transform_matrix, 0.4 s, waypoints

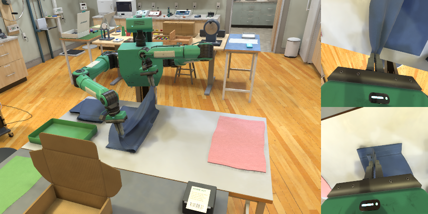R 764 -57 99, 5 19 -98, -26 -95 -20, 6. L 371 95 211, 6 19 -98, -26 -95 -20, 4. Base. Camera 1886 219 854, -88 -4 -47, -3 100 -3
right matrix: 0.965 -0.257 0.051 0.764 -0.262 -0.946 0.188 -0.057 0.000 -0.195 -0.981 0.099; gripper: 0.006
left matrix: 0.964 -0.260 0.057 0.371 -0.266 -0.945 0.188 0.095 0.005 -0.197 -0.980 0.211; gripper: 0.004
base: 0.000 0.000 0.000

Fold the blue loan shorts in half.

right matrix: 0.965 -0.260 0.047 0.764 -0.264 -0.946 0.189 -0.058 -0.004 -0.195 -0.981 0.100; gripper: 0.007
left matrix: 0.964 -0.261 0.057 0.370 -0.267 -0.944 0.192 0.093 0.004 -0.201 -0.980 0.212; gripper: 0.000
